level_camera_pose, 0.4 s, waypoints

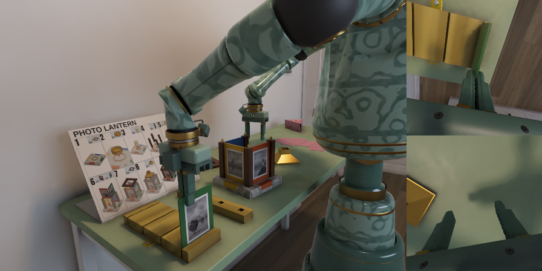R 225 308 1239, -1 100 -1, -81 0 59, 62. L -46 263 539, 1 100 0, 74 -1 -68, 2. Base. Camera 394, -1 23 97, 100 5 0
R556577560499600499419500559062 L489566385501600500574499432002 B500500500

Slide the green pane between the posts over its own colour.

L489529386499600501574501433000
